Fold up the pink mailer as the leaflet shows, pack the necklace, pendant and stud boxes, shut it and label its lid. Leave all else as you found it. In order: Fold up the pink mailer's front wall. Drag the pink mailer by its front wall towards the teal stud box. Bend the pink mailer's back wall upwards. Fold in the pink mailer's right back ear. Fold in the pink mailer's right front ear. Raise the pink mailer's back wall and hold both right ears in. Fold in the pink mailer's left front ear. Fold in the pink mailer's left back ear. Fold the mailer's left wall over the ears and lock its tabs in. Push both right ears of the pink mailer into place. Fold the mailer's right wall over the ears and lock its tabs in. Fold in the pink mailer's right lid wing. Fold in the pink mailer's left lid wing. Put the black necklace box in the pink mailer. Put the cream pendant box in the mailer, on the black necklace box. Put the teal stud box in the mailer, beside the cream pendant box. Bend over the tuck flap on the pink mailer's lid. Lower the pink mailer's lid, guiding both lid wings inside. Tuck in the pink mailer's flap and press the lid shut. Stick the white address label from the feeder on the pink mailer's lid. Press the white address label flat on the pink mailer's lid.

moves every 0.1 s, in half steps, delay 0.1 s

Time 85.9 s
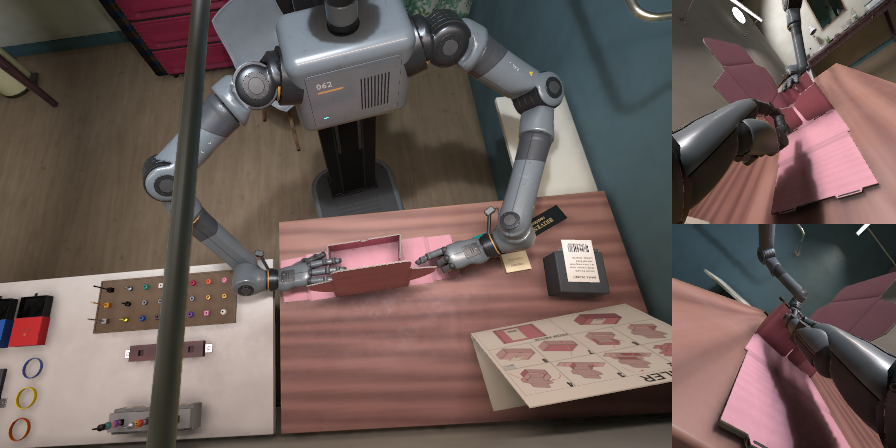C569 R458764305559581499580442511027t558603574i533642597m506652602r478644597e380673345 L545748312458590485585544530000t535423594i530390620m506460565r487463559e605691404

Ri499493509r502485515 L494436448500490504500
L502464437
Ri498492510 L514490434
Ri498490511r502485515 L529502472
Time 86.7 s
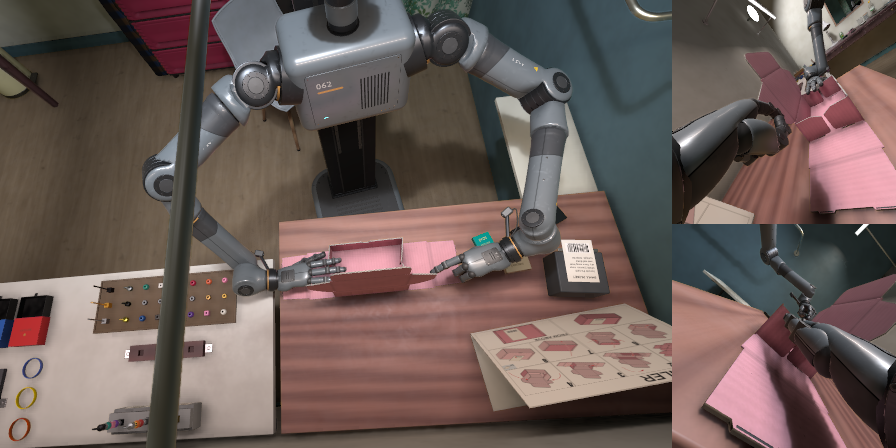C569 R458764305559581499580441511029t558603574i534644595m506652602r478644597e380673345 L553737304460590484584543532000t535423594i530390620m506460565r487463559e605687401

Ri498490510 L556536527509524473500
Ri498486512r502485514 L555540523506524471500
R492542503i498491508 L553542522506524471500
R492540503r502486513 L549544518505526473500
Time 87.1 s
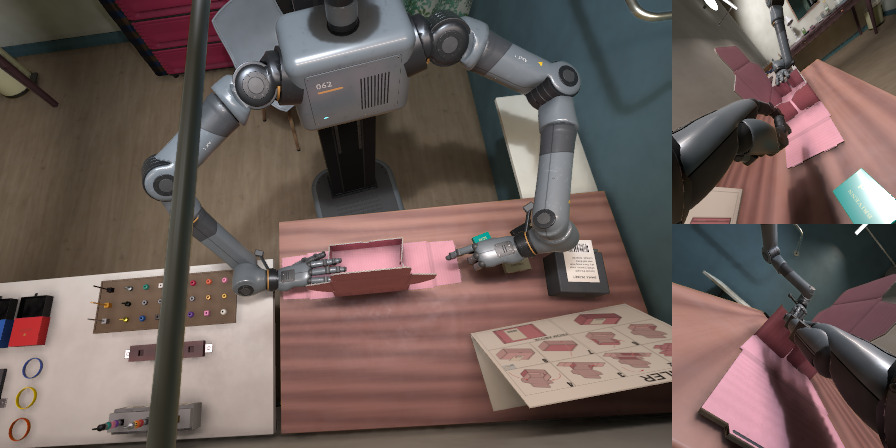C569 R458764305559581500580441511028t558603574i533642598m506652602r478643599e380673345 L567744313477597494595524518000t535423594i530390620m506460565r487463559e607684400

Ri499494505r502486513 L544546515505524473500
R494536503i499495505r502486513 L532552510503516479500
R494536503i499495505 L519556506502510488500e493508489
R494536503i499495505r502485514 L508538503
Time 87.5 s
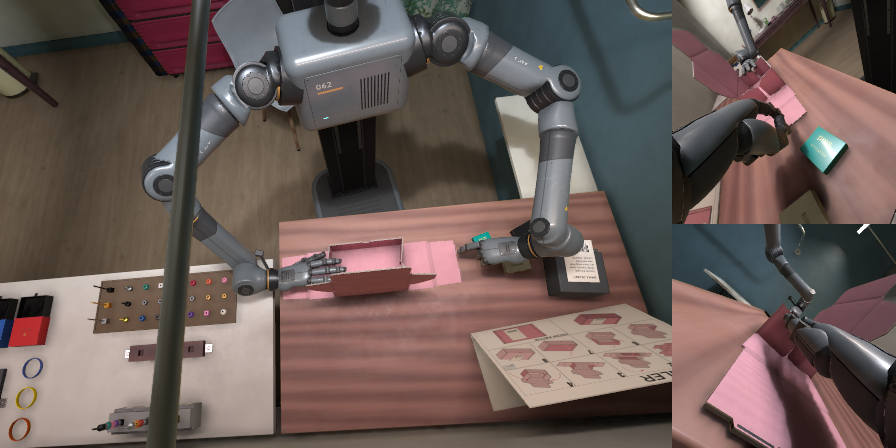C569 R458764305558581499581442511026t558603574i533640599m506652602r478645596e380673345 L577754317494600499600506502000t535423594i530390620m506460565r487463559e606684398

R494536503i499495505
R494536503i499495506
R494538503i499495506r502484515
hold
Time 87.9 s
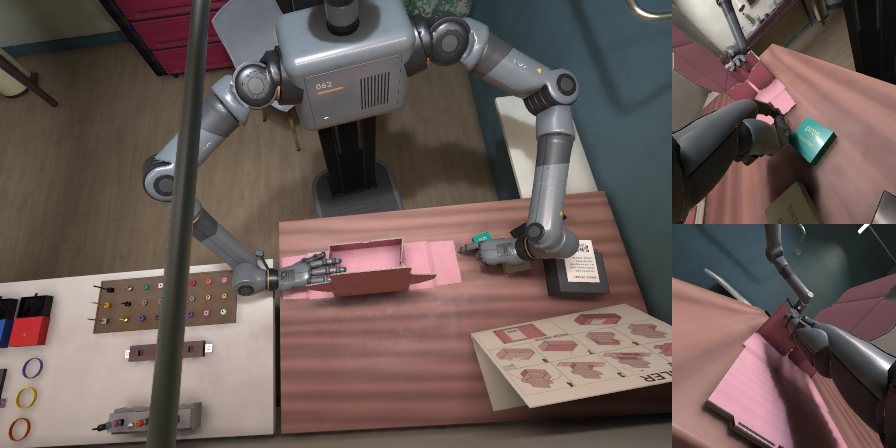C569 R458765305558581499581442511028t558603574i533642596m506652602r478645596e380673345 L578758318497600500600503500000t535423594i530390620m506460565r487463559e605684397

Rr502484516 L497498492500500502500
Rr502483516 L486472486500496514500
R494538503r502483516 L473446479501490526500
Ri499493508 L456444473500484528500
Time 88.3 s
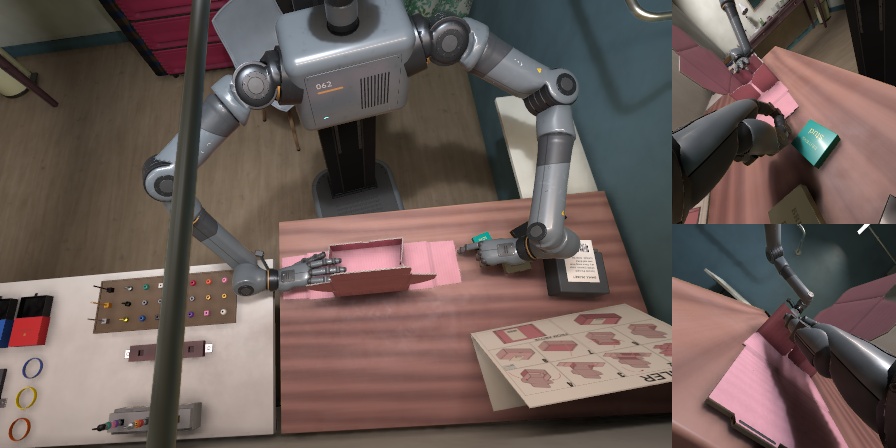C569 R458765305559581499581442512028t558603574i533643596m506652602r478646595e380673345 L576756317492600499600508501000t535423594i530390620m506460565r487463559e605684397

Rr502483517 L439454467497482527500
Ri498492510r502483517 L431462462497480527500
Ri498492510 L427468461497480525500e496512499
Ri498491510 L421474464497478525500e497512504
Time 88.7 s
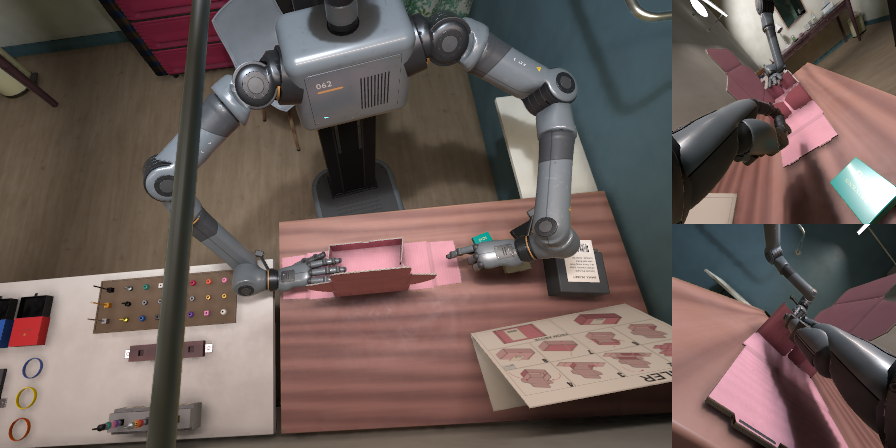C569 R458765305559581499580442512029t558603574i534644595m506652602r478646595e380673345 L564744311472596495595528514000t535423594i530390620m506460565r487463559e605686397

Ri498491510 L419478468497476523500
Ri498490511 L438484459496480519500
R492542503i498490511 L465494448498486512500
R494542503i498490511 L486500439499492506500
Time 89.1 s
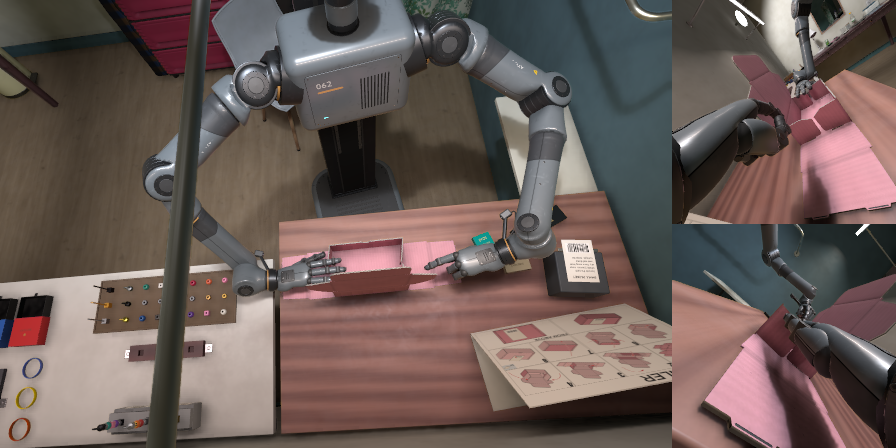C569 R458764305559580499580441511029t558603574i534644595m506652602r478644597e380673345 L547738304458590487586544527000t535423594i530390620m506460565r487463559e603689397

R494540503i498491509 L498506438
Ri498490510 L497510442
Ri498491509r502484514 L492512449
Ri498490509r502484514 L494510468i500501501
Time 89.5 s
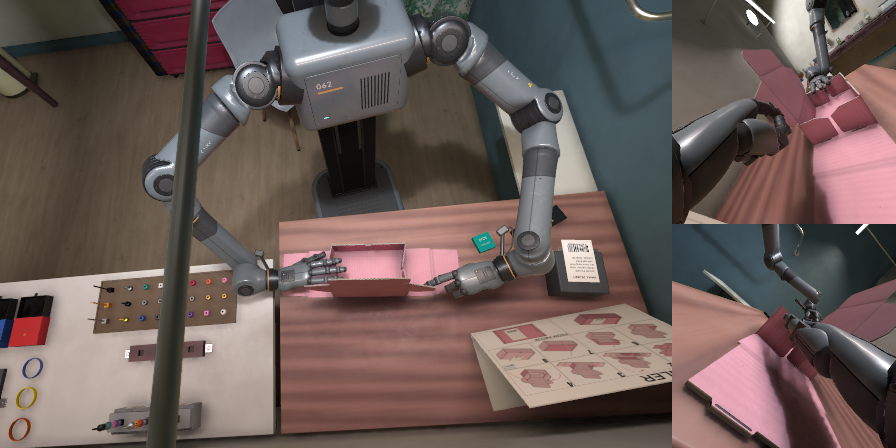C569 R458764305559581499580441511028t558603574i533643597m506652602r478644598e380673345 L546738292456588485583547529000t535423594i530389620m506460565r487463559e598692388

Ri499493505r502484514 L496506486
Ri499494504
Ri499495503
Ri499498500
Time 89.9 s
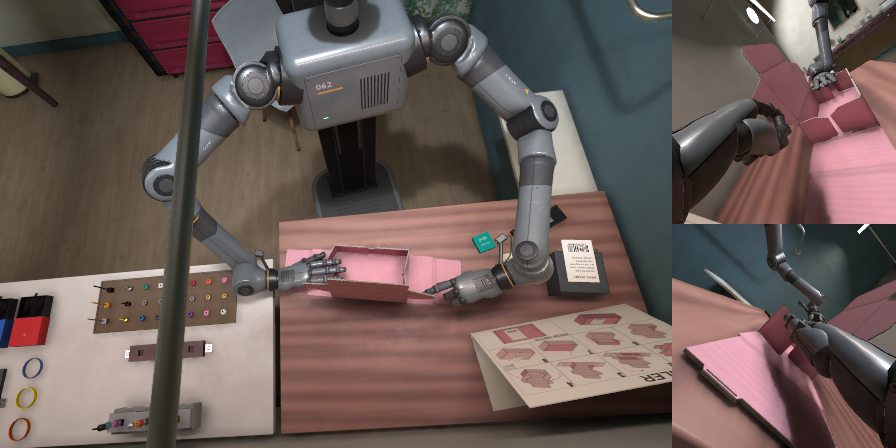C569 R458765305558581499581442511025t558603574i533636603m506652602r478645596e380673345 L545739288456588485583547530000t535423594i530390621m506460565r487463559e596693384

R494534503i500501498r502483517 L501502496500502500500
R494536503i500502497 L510502499500512498500i500499499
Ri500503498 L520502501501524496500i500500499
R496536502i500503498r503480520 L529508506503530492500
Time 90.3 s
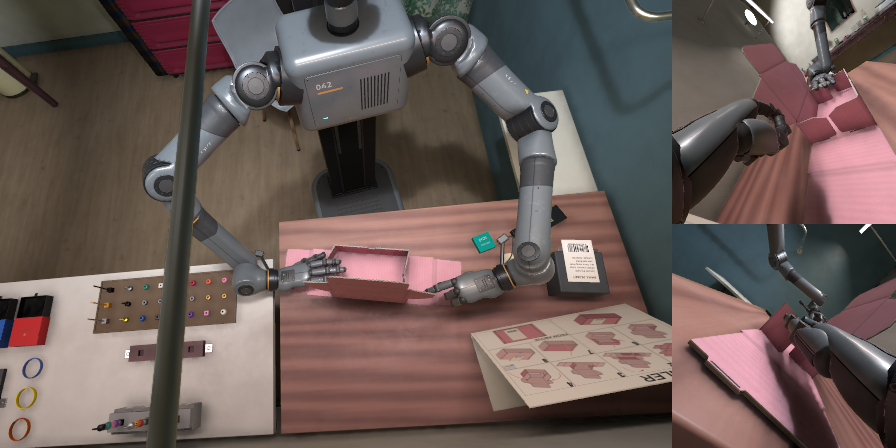C569 R458765305558581498581443512025t558603574i533638599m506652602r478648592e380674345 L546739289456589487586546524000t535423594i530390621m506460565r487463559e594692382

Ri500502499 L537514509502530486500e492476467
R495536505r503479521 L546524514503524479500
R495538505i499500500r503478522 L557532519503518473500
Ri499500501r503477522 L555544521502514471500
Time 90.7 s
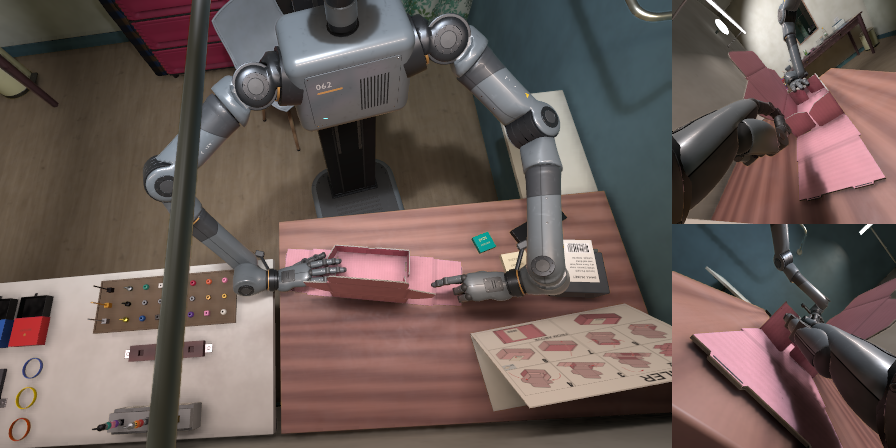C569 R458766305559581497581442512027t558603574i533641597m506652602r478649591e380674345 L554742292464593496593537508000t535423594i530390620m506460565r487463559e594689377

Ri499500501r503474524 L549554518502508469500
Ri499500501r503473525 L536560514503504473500
Ri499497504 L523558509501502480500
R494540503i499497504r503473524 L512552502500500488500
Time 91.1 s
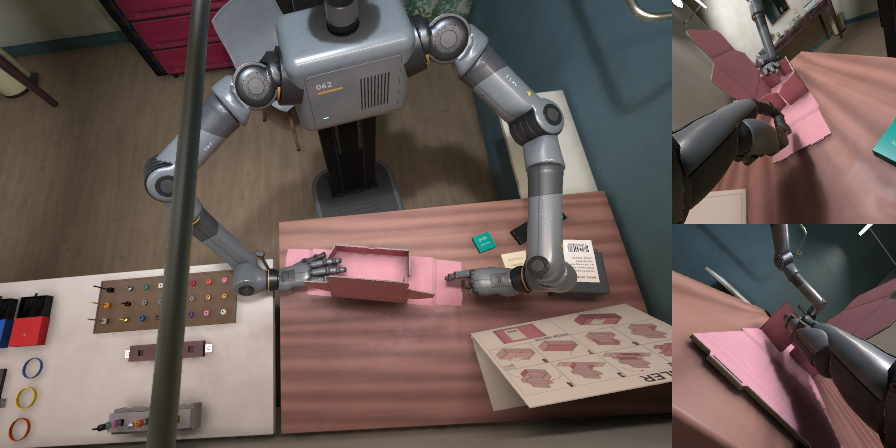C569 R458766305559581497580442512028t558603574i533643595m506652602r478647592e380674345 L565752297484599499599516502000t535423594i530390620m506460565r487463559e595688378

Ri499497504 L506542499501500494500
Ri499497503r503472525 L501524496
L499510494
Ri499497503r503475523
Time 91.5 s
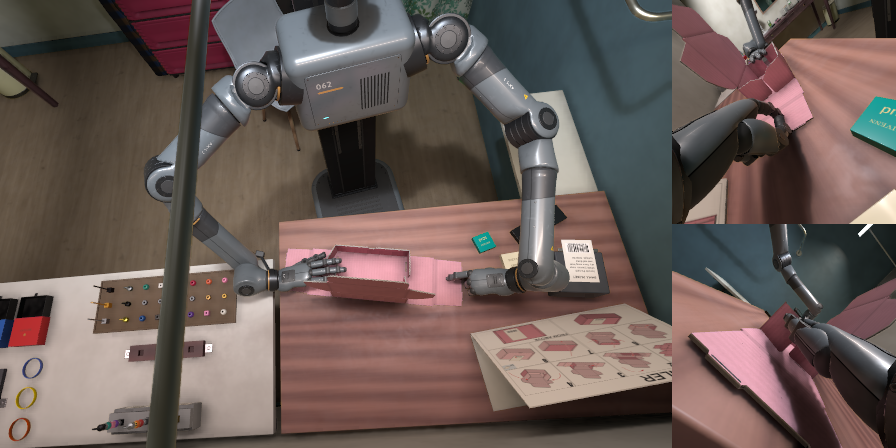C569 R458766305559581498580441513028t558603574i533642597m506652602r478647593e380674345 L568761298490599500599510501000t535423594i530390620m506460565r487463559e593690378

Ri499497503
Ri499497504
Ri499497504 L499504494
Ri499498503 L500508496
Ri499499502 L499508508500496500500
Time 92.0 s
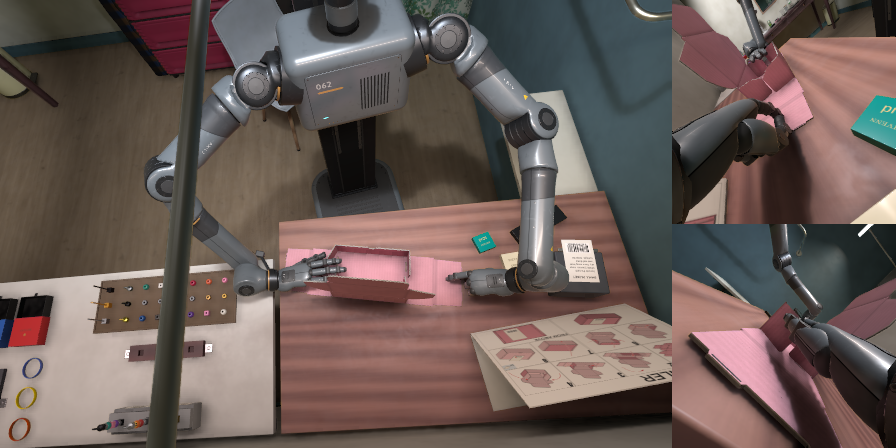C569 R458766305559580498580441513027t558603574i533642597m506652602r478647593e380674345 L568761298490599500599510501000t535423594i530390620m506460565r487463559e593690378

Ri499499502 L499508522500492500500
Ri499498503 L500510534502490500500i500500501
Ri499498503r503474524 L501510540502488500500
Ri499497503r503474523 L498508545502486500500
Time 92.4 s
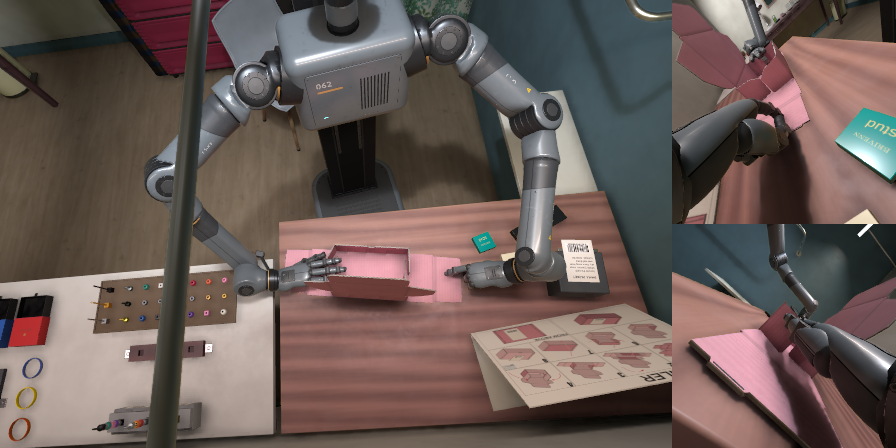C569 R458765305559580498580441513029t558603574i534645593m506652602r478647594e380674345 L568761305490599498599511509000t535423594i530389620m506460565r487463559e599691388

Ri499497504r503473523 L496508547502486500500i500502501
R492542503i499496505r503473524 L495510543502488500500
R494540503i499495506 L495510539502490500500
Ri499495505 L494510531502492500500
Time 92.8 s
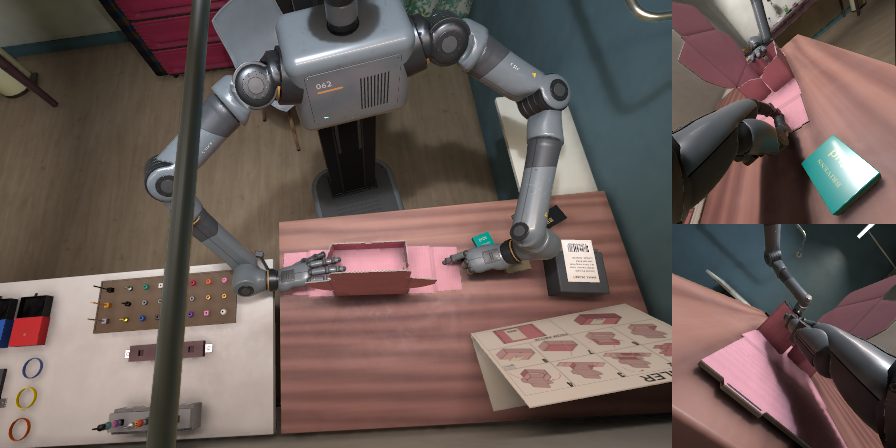C569 R458765305560580498580441513029t558603574i534645594m506652602r478645595e380674345 L567761314489599498598511518000t535423594i530389621m506460565r487463559e603690397

Ri499495505 L495510525502494498500
R494542503i499495505r503475521 L496508513
Ri499497503 Li500501500
R496542502i499496503 L498510498
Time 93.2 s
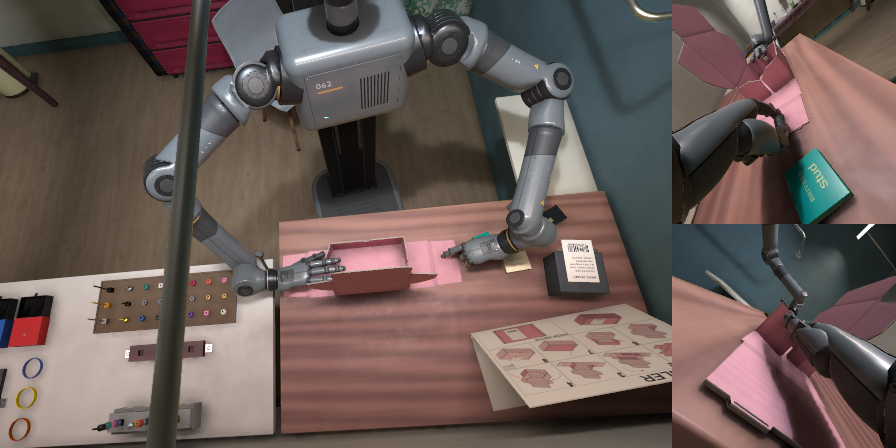C569 R457764305560580498580441513028t558603574i533642598m506652602r478644597e380674345 L566761319489599497597511523000t535423594i530390621m506460565r487463559e606688404

R496540502i499497502
Ri499497501
Ri499498501r503476519
R498538500i499498500
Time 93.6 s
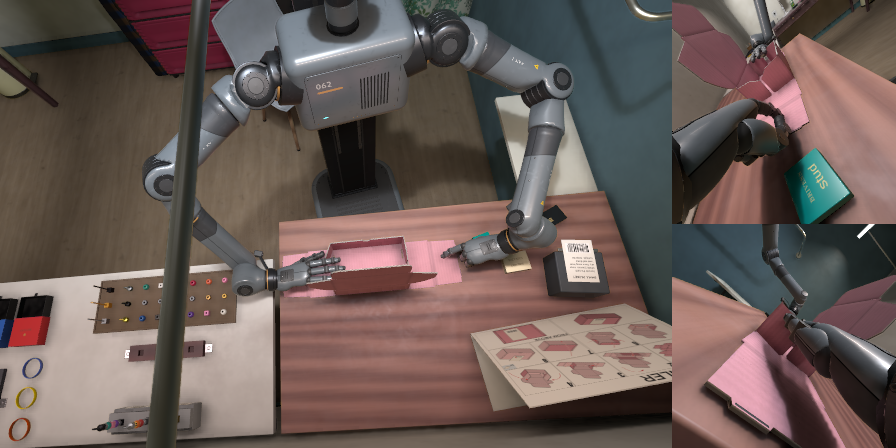C569 R457764306559580498580441513027t558603574i533641598m506652602r478644597e380674346 L566761319489599497597511523000t535423594i530390620m506460565r487463559e606688404

Ri499500499r503476519
R496538499i499500499
Ri499501498r503476520
Ri500502498r503477520 L499498494502500500500
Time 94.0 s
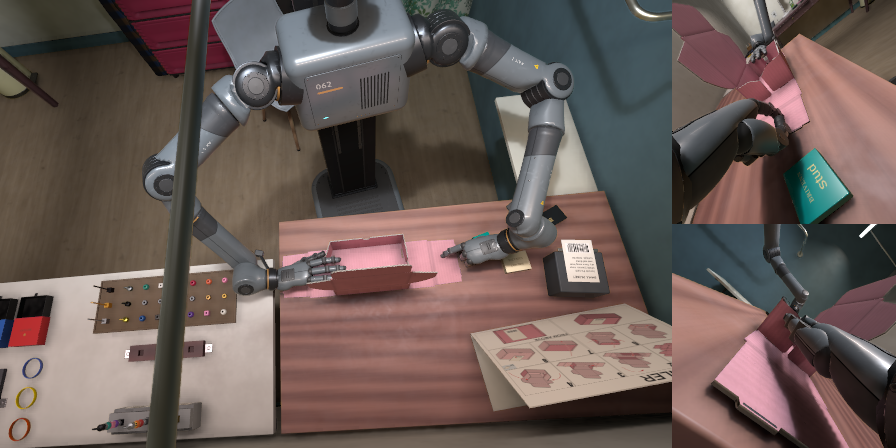C569 R458765306559581497580442514027t558603574i533641596m506652602r478644597e380674346 L566761319489599497597511522000t535423594i530390620m506460565r487463559e606688404

R496538500i499500501 L501488496502500498500
Ri500502498 L495472495500500500500
Ri499498503 L479448493497500510500
R496538500i499498504 L465432492496496519500i500499500
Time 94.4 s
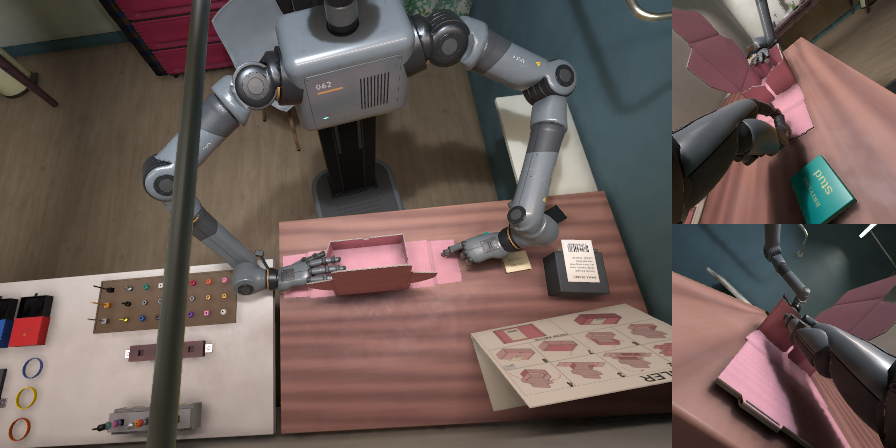C569 R457765306559581497580442513028t558603574i533644594m506652602r478646595e379674346 L564754319486599496596515523000t535423594i529391621m506460565r487463559e607685405

Ri499497505 L455430494498492518500
Ri499497504 L443438495496486519500
R496540500i499497504 L431450497494480519500e509484527
Ri499497504 L423460498494474519500
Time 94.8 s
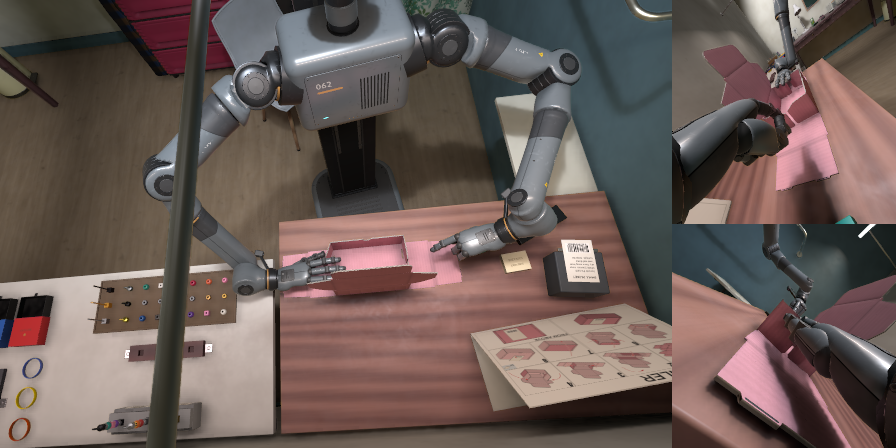C569 R458765305559580497580441513028t558603574i533643596m506652602r478645595e380674346 L553741319474596491592527530000t535423594i530390621m506460565r487463559e609683409

Ri499497504 L419466496494470517500
Ri499496504 L417472494494470515500
Ri499496504 L414478491492470515500
Ri499497504 L416484486492472513500e501494492
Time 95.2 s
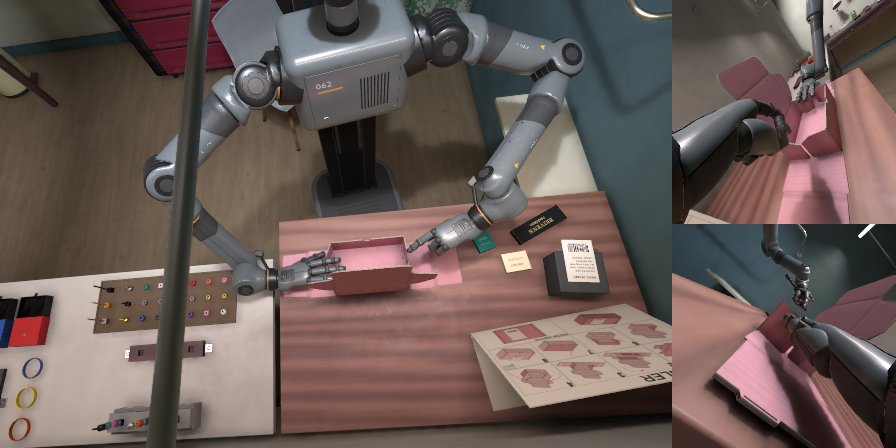C569 R458765305559580498580441513028t558603574i533642597m506652602r478645595e380674345 L535733319466592480579539547000t535423594i530390621m506460565r487463559e610680414

Ri499498503 L424488485493478511500e489532493
Ri499498503 L428490485493482509500e465594512
Ri499497504 L429494483493482509500e439632526
Ri499497504 L421494478491478509500
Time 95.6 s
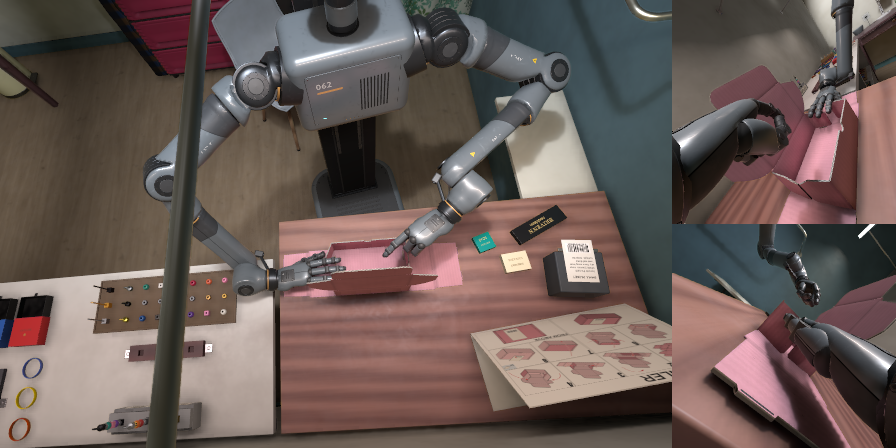C569 R458765305559580498580441513028t558603574i533643596m506652602r478645595e380674345 L517729317462587469567549556000t535423594i530390621m506460565r487463559e607689414

Ri499497503 L410494473491474509500
Ri499498502 L409492467491474507500
Ri499498502 L425492461491480505500
Ri499499502r503475522 L458494453495488505500
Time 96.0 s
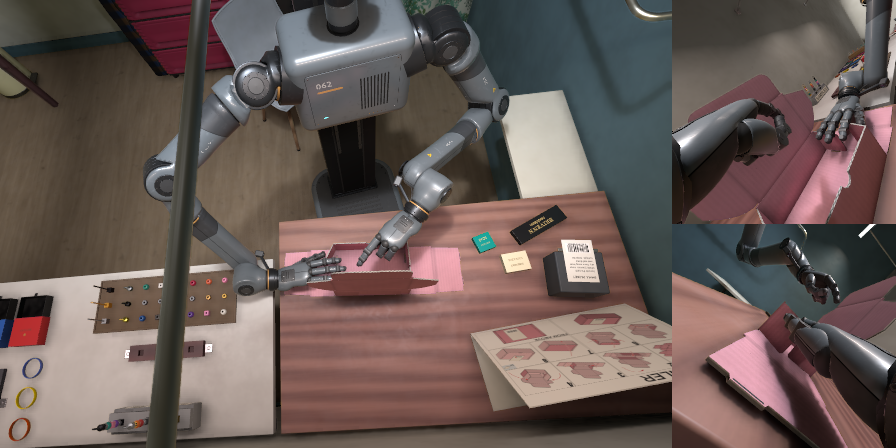C569 R458765305559581498580442513027t558603574i533642598m506652602r478646595e380674345 L499726312463582457553557563000t535423594i530390621m506460565r487463559e582719417

Ri499499502 L485496445
Ri499498502r503475522 L499500444
Ri499496504 L503504445
Ri499497503 L503506447
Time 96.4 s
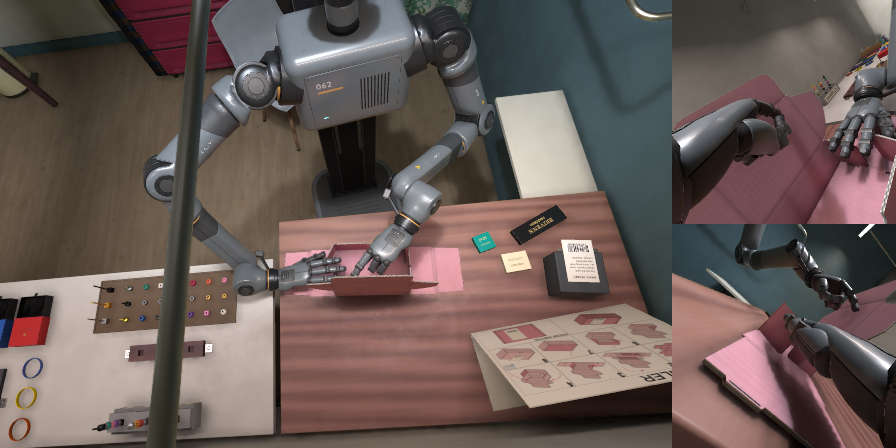C569 R458765305559581498580442513028t558603574i533642597m506652602r478646595e380674345 L496725301463581454550559564000t535423594i530390621m506460565r487463559e573724410

Ri499499501r503475522 L502508453
Ri499500500 L502508471
Ri499500500 L503506496
Ri499500500 L509502527
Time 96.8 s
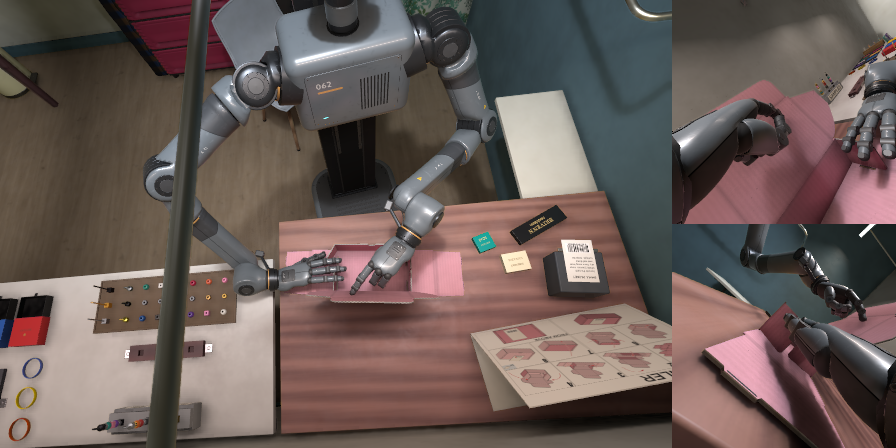C569 R458765305559581497580442513027t558603574i533642598m506652602r478646594e380674345 L496726295463581454550559564000t535423594i530390621m506460565r487463559e573722403

Ri499500500r503474523 L518502550
Ri499500500 L528504559502502498500i500500499
Ri499500500 L539506558504508498500
Ri499500501 L563508549507516495500i500500499
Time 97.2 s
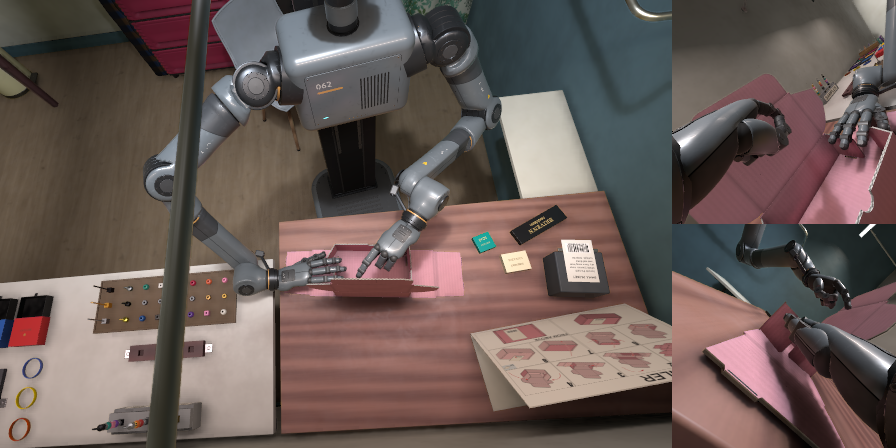C569 R458765305559581497580442513028t558603574i533642597m506652602r478647594e380674345 L501725307463581455551558563000t535423594i530390620m506460565r487463559e578722413

Ri499500501 L577510537509522493500i500500501e611402518
Ri499499501 L579512522509524491500i500500501e607380499
Ri499498502r503473523 L574510513509524491500e598358480
Ri499498502 L571510507511522491500e578358476
